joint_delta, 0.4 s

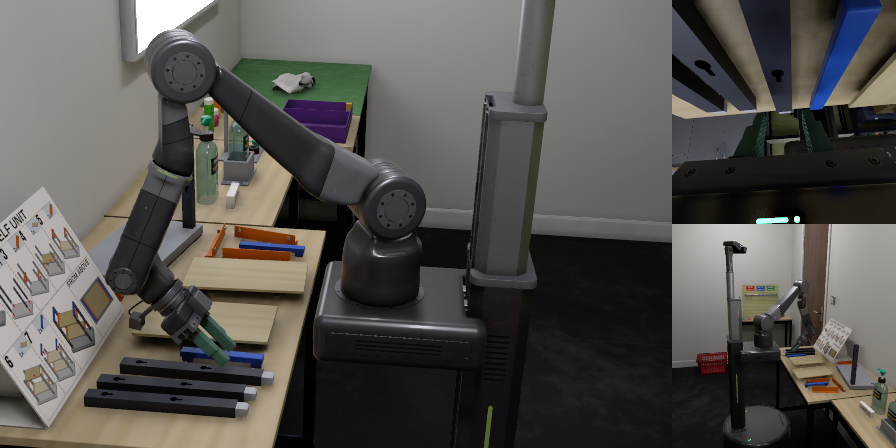R joints -22 62 95 18 67 10, 329 113 838, -71 2 -71, -3 -100 0, 42. Torso joints 525. Base. Camera 37 1530 1669, 7 -92 -37, -100 -8 3

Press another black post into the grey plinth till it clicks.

R496550492510459487500
